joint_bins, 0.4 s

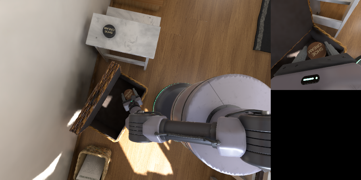R joints 33 117 68 -131 47 -5, 256 -322 315, -10 -62 -78, -99 16 0, 71. Torso joints 26. Camera 244 -240 1441, -3 -6 -100, -84 54 -1

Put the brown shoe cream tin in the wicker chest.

128 128 128 128 128 128 198 128
